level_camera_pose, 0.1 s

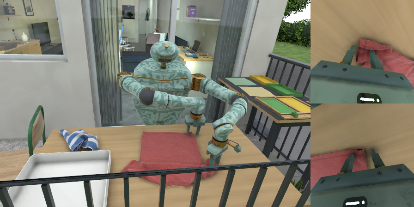R 258 661 984, 0 100 9, 100 0 5, 49. L 319 659 721, 1 100 1, -76 1 -66, 44. Base. Camera 1461, 2 43 90, 100 -4 0
R564665496500600509600500505049 L580665430501600501424501434044 B500500500

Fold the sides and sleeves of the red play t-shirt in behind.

R565666496 L582665428501600501421501438044
